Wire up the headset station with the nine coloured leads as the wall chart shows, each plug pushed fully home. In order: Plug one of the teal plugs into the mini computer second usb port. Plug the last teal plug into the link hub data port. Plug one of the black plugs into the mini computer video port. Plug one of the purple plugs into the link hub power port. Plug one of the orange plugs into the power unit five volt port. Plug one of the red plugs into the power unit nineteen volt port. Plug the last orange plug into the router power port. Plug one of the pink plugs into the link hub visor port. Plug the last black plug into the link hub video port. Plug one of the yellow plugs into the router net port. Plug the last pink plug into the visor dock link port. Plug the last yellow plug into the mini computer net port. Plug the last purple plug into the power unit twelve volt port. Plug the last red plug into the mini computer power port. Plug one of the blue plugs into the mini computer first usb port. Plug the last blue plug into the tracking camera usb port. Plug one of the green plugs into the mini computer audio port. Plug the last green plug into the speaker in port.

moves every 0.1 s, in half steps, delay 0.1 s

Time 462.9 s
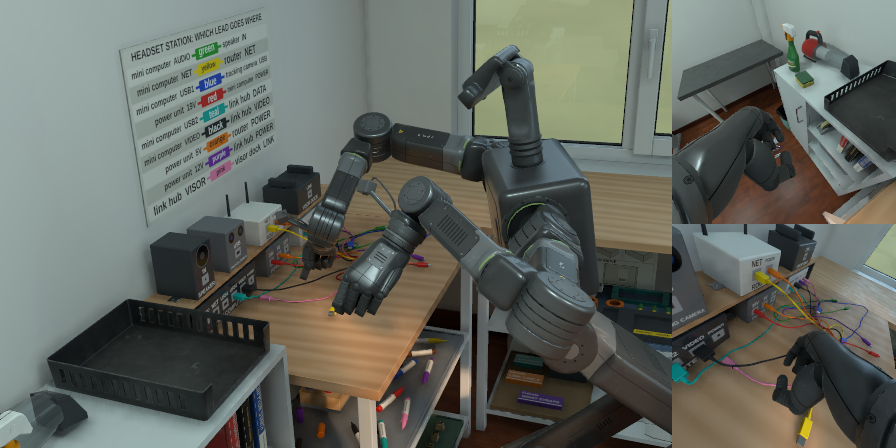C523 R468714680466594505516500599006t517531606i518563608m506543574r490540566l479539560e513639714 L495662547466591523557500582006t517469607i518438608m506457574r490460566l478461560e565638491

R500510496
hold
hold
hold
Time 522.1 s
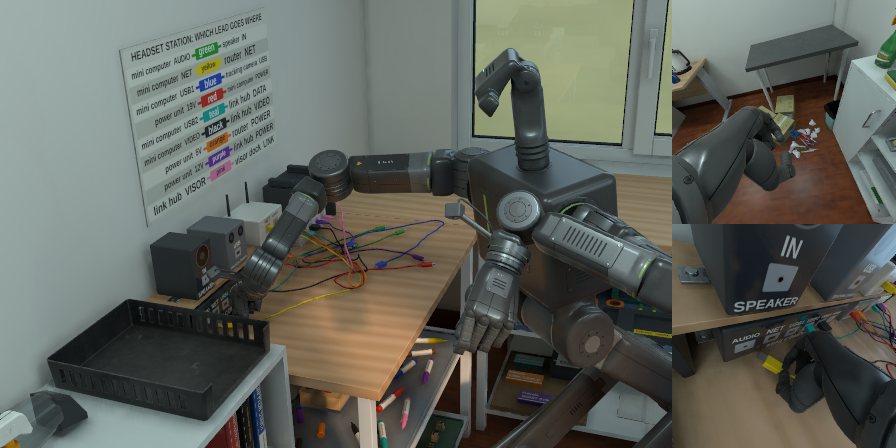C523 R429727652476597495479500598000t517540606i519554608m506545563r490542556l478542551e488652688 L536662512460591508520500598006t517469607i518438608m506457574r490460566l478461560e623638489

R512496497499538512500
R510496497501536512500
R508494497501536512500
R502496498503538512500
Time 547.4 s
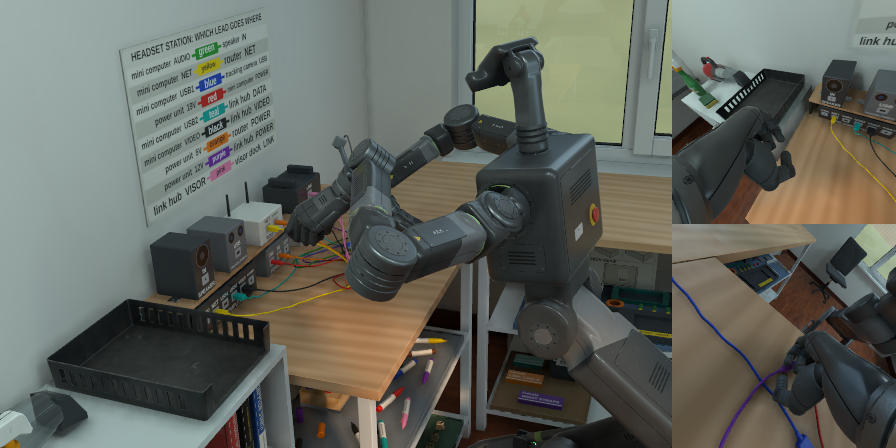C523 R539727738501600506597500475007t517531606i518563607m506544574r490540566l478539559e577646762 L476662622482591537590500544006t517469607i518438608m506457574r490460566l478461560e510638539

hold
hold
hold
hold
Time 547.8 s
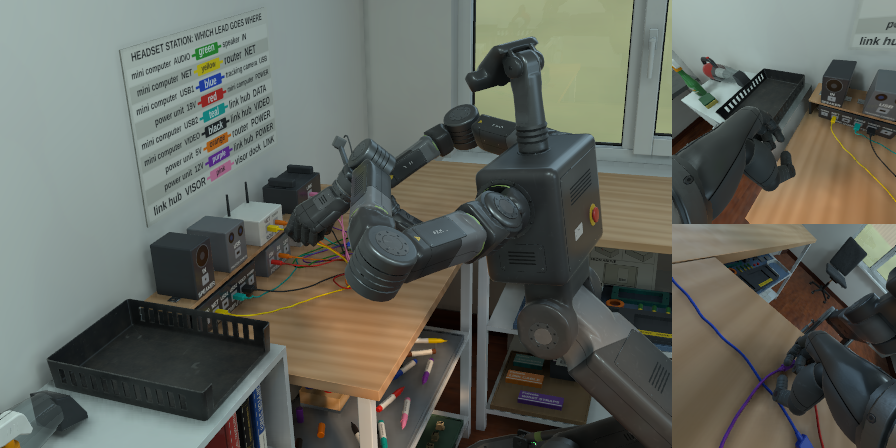C523 R539727738501600506597500475007t517531606i518563607m506544574r490540566l478539559e577646762 L476662622482591537590500544006t517469607i518438608m506457574r490460566l478461560e510638539

hold
hold
hold
hold
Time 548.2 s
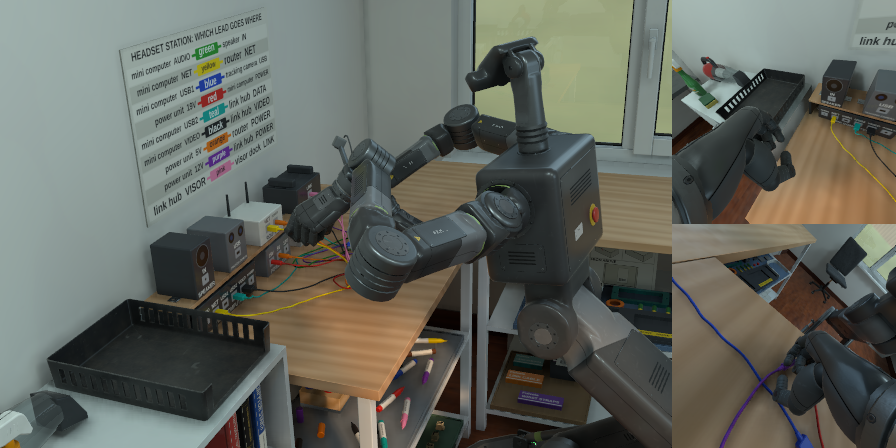C523 R539727738501600506597500475007t517531606i518563607m506544574r490540566l478539559e577646762 L476662622482591537590500544006t517469607i518438608m506457574r490460566l478461560e510638539

hold
hold
hold
hold
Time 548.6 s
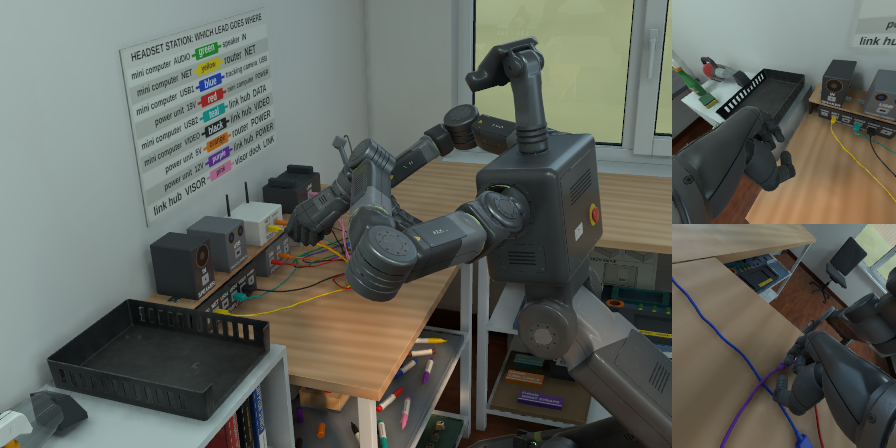C523 R539727738501600506597500475007t517531606i518563607m506544574r490540566l478539559e577646762 L476662622482591537590500544006t517469607i518438608m506457574r490460566l478461560e510638539

hold
hold
R500490504500496500500
R496484506502488500500
R491482509504478498500
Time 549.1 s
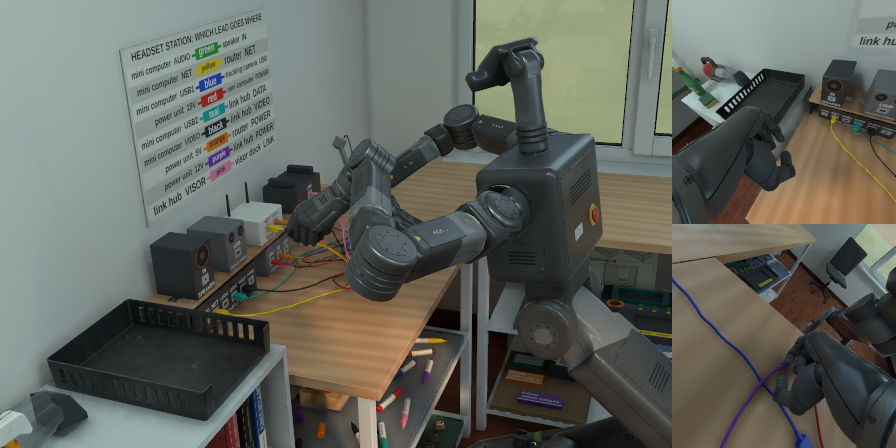C523 R539726738501600506597500476007t517531606i518563607m506544574r490540566l478539559e577646762 L476662622482591537590500544006t517469607i518438608m506457574r490460566l478461560e510638539

R489486509506472498500
R487490511506466498500
R487492511506464500500
R489494511508462501500
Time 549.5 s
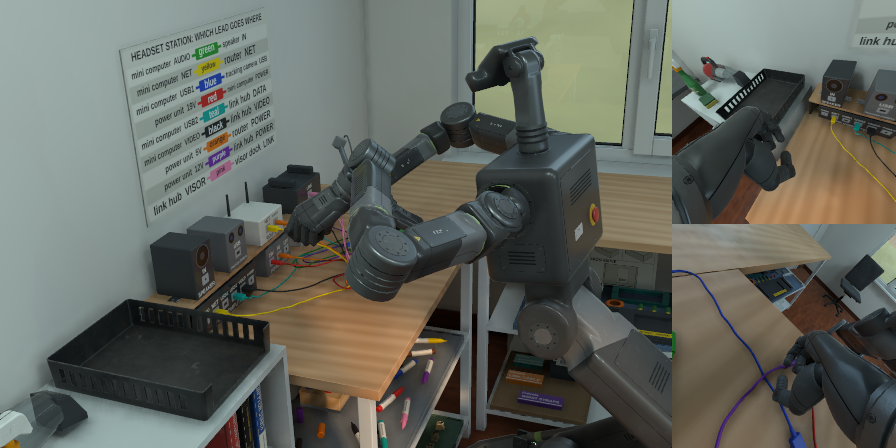C523 R537723740501600510600500493007t517531606i518563607m506544574r490540566l478539559e574644759 L476662622482591537590500544006t517469607i518438608m506457574r490460566l478461560e510638539

R489494511508462501500
R489496509508462501500
R489496509508462503500
R489498509508462503500
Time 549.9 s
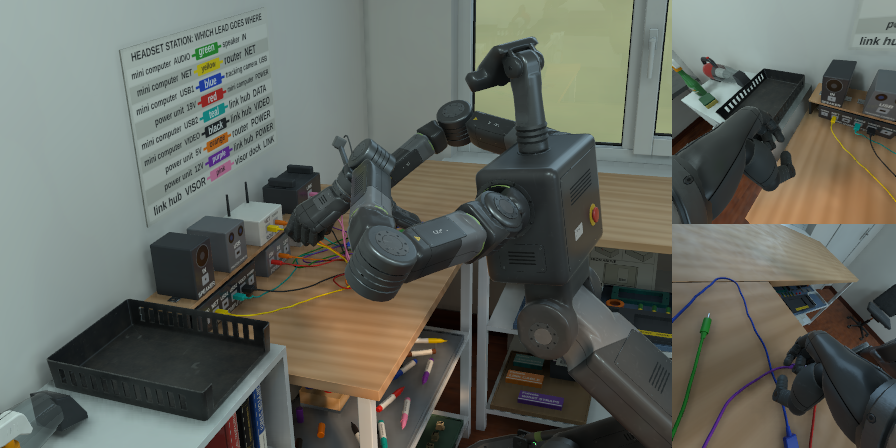C523 R534723742497599515598500522007t517531606i518563607m506544574r490540566l478539559e571642757 L476662622482591537590500544006t517469607i518438608m506457574r490460566l478461560e510638539

R489498511508462503500
R489498511506462502500e496482494
R491498509506462504500
R491498509506462504500
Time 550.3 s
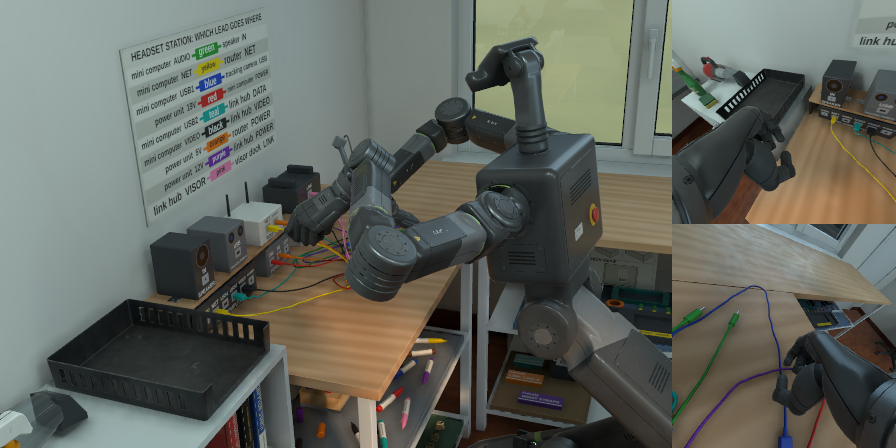C523 R531723745491598518588500547007t517531606i518563607m506544574r490540566l478539559e571638756 L476662622482591537590500544006t517469607i518438608m506457574r490460566l478461560e510638539

R491500509508462505500
R489500511506462504500
R489500511506462506500
R489502511506462506500
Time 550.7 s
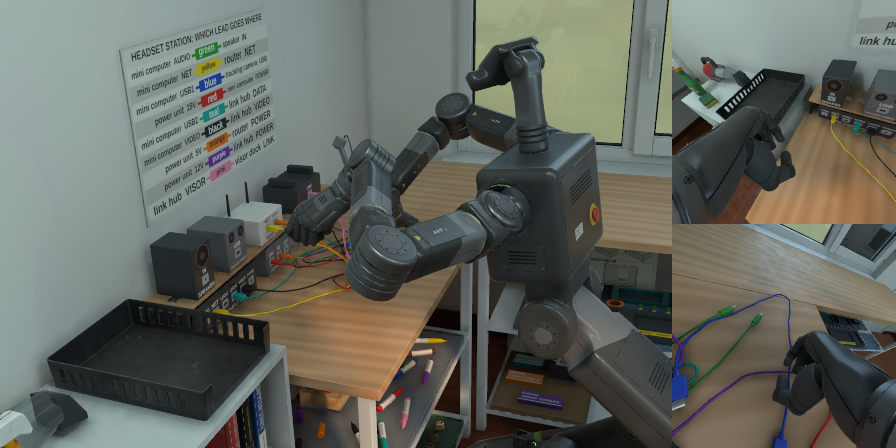C523 R528723746483597518573500568007t517531606i518563607m506544574r490540566l478539559e572636756 L476662622482591537590500544006t517469607i518438608m506457574r490460566l478461560e510638539

R489502511506462506500
R487504513506462506500
R487504513504464506500e519502515
R487506513504466506500e523516520
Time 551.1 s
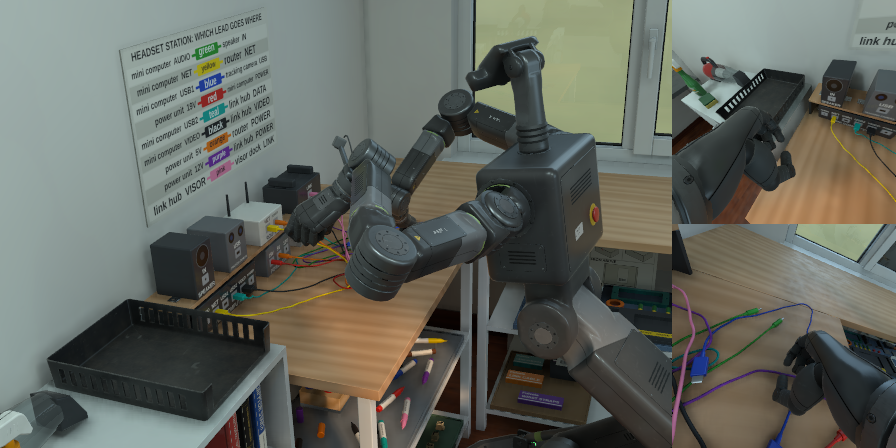C523 R525724749474595516552500585007t517531606i518563607m506544574r490540566l478539559e574635758 L476662622482591537590500544006t517469607i518438608m506457574r490460566l478461560e510638539

R487508513502470506500e521516518
R487512513502480504500e515518513
R489516511502490502500e507522509
R493512508500496502500e506524506
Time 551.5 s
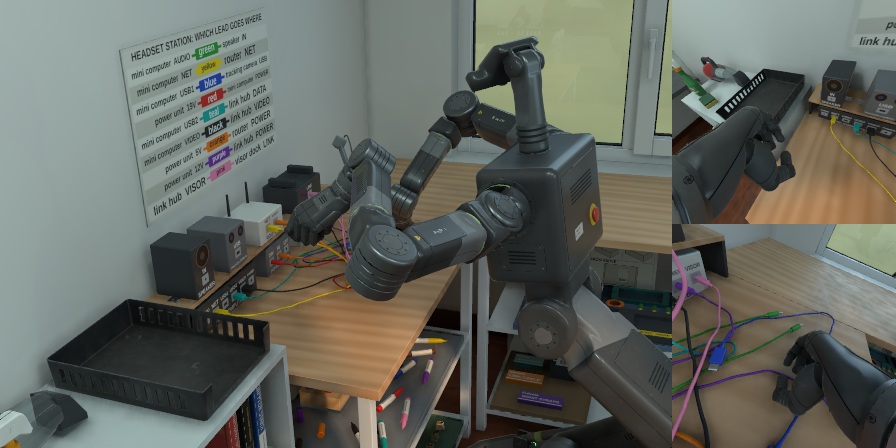C523 R522726751469594512537500593007t517531606i518563607m506544574r490540566l478539559e578639761 L476662622482591537590500544006t517469607i518438608m506457574r490460566l478461560e510638539

R498506502e506518506
Re506510504
hold
hold
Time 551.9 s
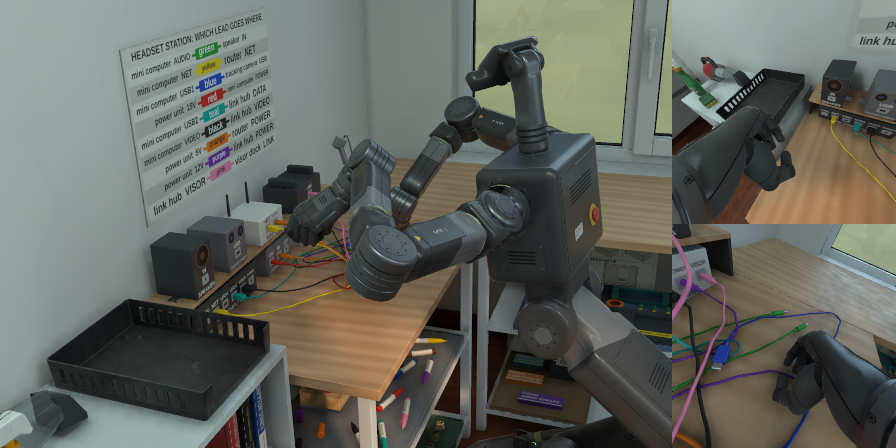C523 R521727751468594512536500593007t517531606i518563607m506544574r490540566l478539559e579641762 L476662622482591537590500544006t517469607i518438608m506457574r490460566l478461560e510638539

hold
hold
R502508502
R502516500502500500500
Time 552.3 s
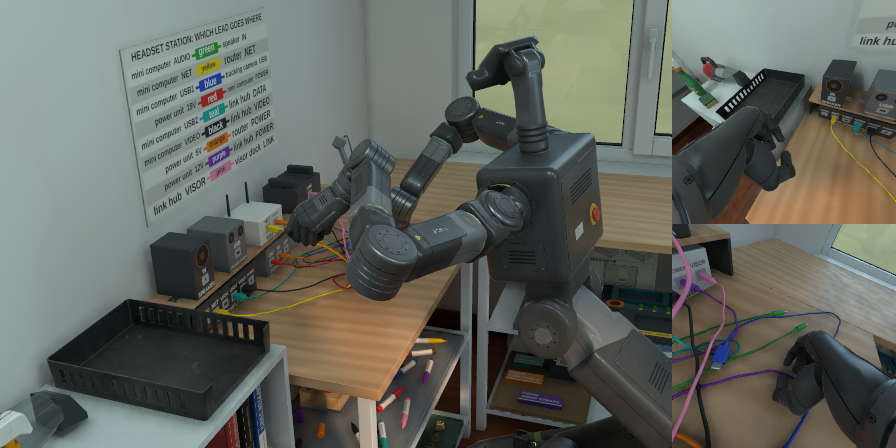C523 R521728752468594512536500593007t517531606i518563607m506544574r490540566l478539559e578642762 L476662622482591537590500544006t517469607i518438608m506457574r490460566l478461560e510638539

R502520500
R502516500
hold
Ri500500501
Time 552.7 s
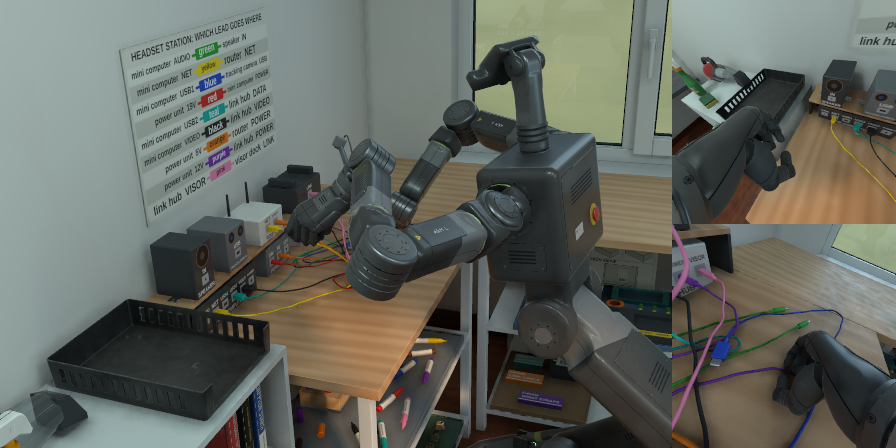C523 R520730751468594513536499593006t518532605i518562607m506544574r490540566l478539559e577644761 L476662622482591537590500544006t517469607i518438608m506457574r490460566l478461560e510638539

Rt500504501i501496501
hold
Ri500496501
Ri500495501
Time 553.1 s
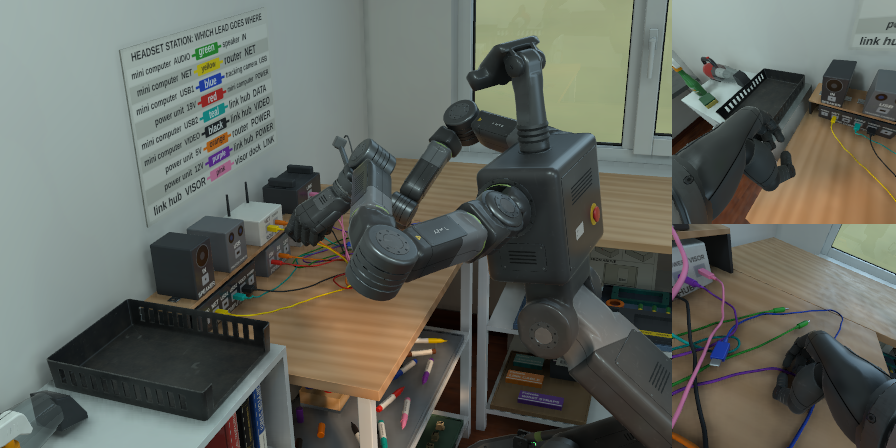C523 R521730751468594513536499593002t518535606i519559608m506544574r490540566l478539559e577644761 L476662622482591537590500544006t517469607i518438608m506457574r490460566l478461560e510638539

Rt499502501
Ri500495500
Rt499502500i500495500
Rt499503500i500495500
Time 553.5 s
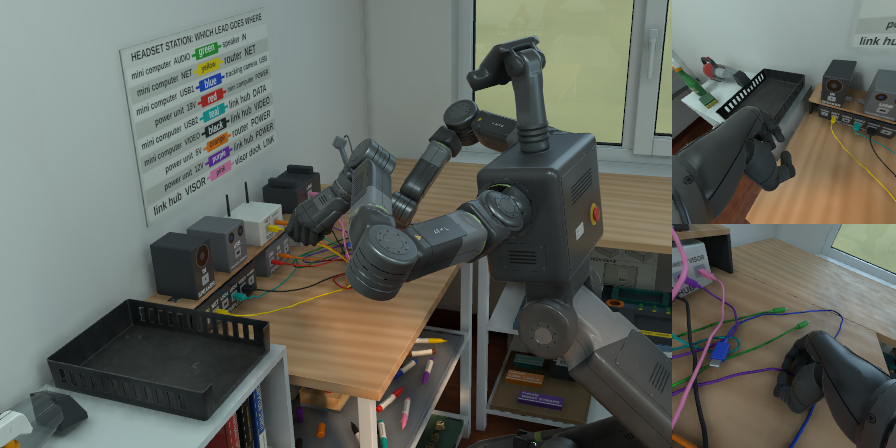C523 R520730752468594513536499593000t518537606i519554608m506544574r490540566l478539559e577644761 L476662622482591537590500544006t517469607i518438608m506457574r490460566l478461560e510638539

hold
Rt499503501i500496500
hold
Rt500504500i501496499
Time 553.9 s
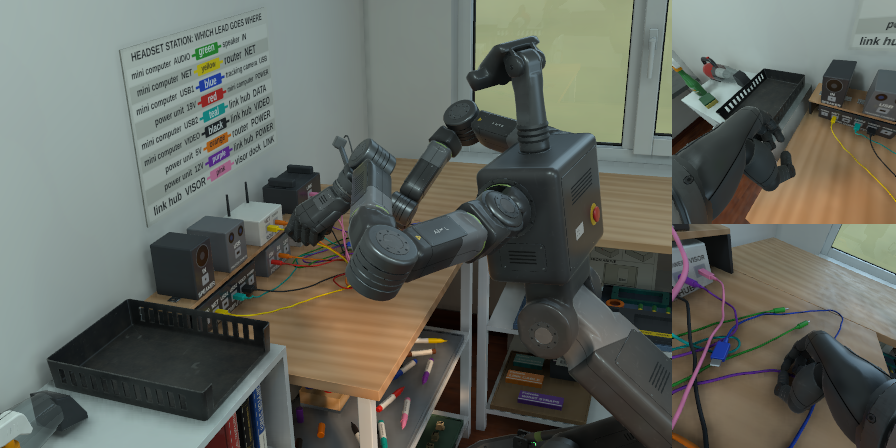C523 R521730751468594513536499593000t518538607i519552608m506544574r490540566l478539559e577644761 L476662622482591537590500544006t517469607i518438608m506457574r490460566l478461560e510638539

Rt500501499i501498499
Rt500505497i501494496m500500498r500500498l500500498
Rt500509495i501491494m500500497r500500497l501500497
Rm500500497
Ri502491495m500500497r500500497l501501497
Rm500500497r500500497
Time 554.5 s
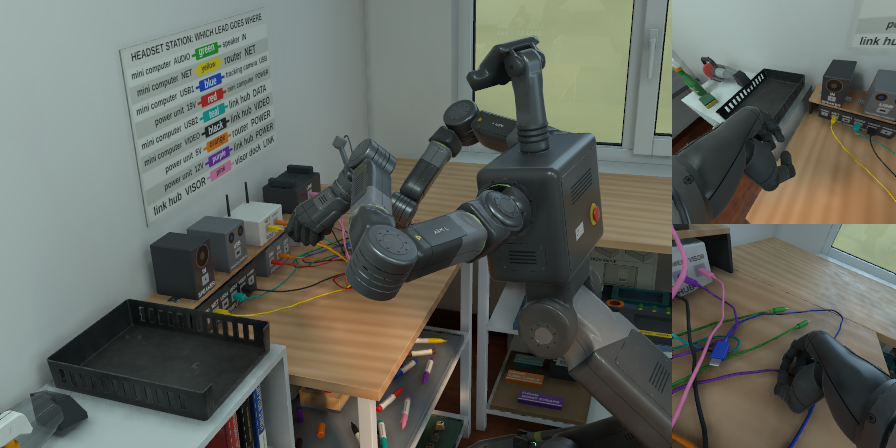C523 R521730751468594513536499593000t519538606i521551607m506544571r490540563l479539557e578644761 L476662622482591537590500544006t517469607i518438608m506457574r490460566l478461560e510638539

Rm500500497l500500498
Rm500500497r500500497l500500498
Rm500500497l500500498
Rm500500497r500501497l500501498
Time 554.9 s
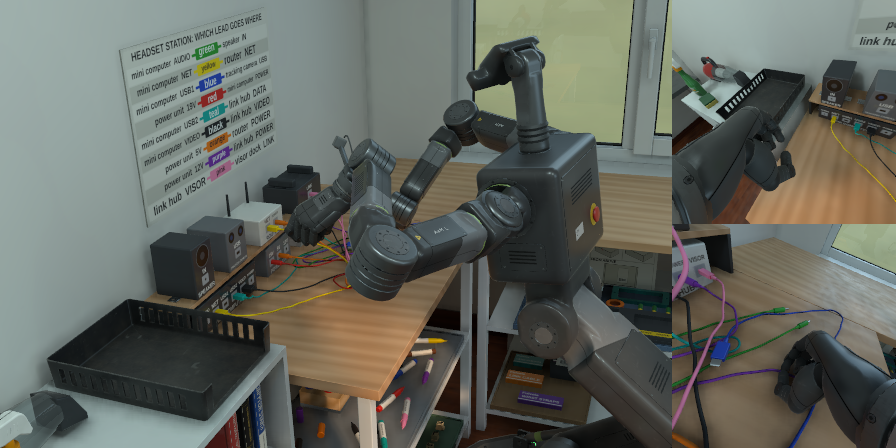C523 R520730751468594513536499593000t518538606i519551607m506544567r490540559l479540554e577644761 L476662622482591537590500544006t517469607i518438608m506457574r490460566l478461560e510638539

R504500500m500500497l500501498
R506494502m500500497r500501498
R518492507m500501498
R531492512500502502500t501510495r499501499l500501499
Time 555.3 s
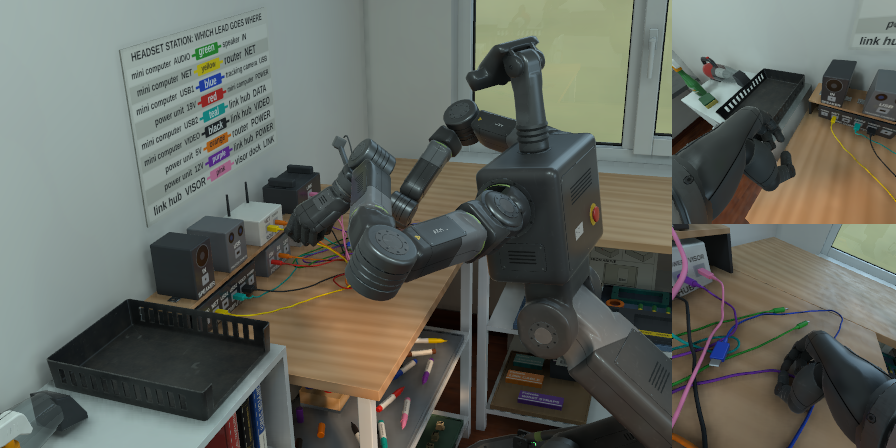C523 R521730752468594513536500593000t518538606i519551608m506544564r490541557l478541552e578643762 L476662622482591537590500544006t517469607i518438608m506457574r490460566l478461560e510638539

R549492518500510502500t500507497i501493496m500501499
R559492520500522500500t500505498i501495497r499501499
R563492521500532500500
R561494521500536500500m500500501r500501500
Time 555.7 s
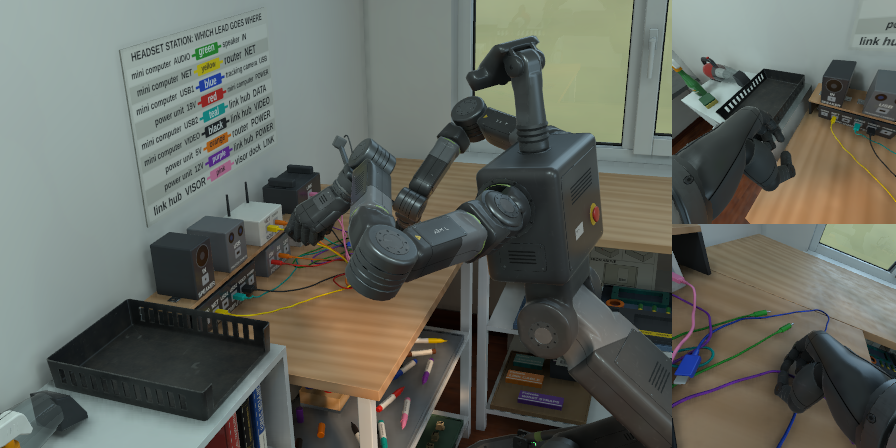C523 R532728756469594517547500588000t518538607i519551608m506545563r490542556l478542551e585642766 L476662622482591537590500544006t517469607i518438608m506457574r490460566l478461560e510638539

R561496521500538500500
R559498520500538500500
R560500523500540500500
R562502523500538500500
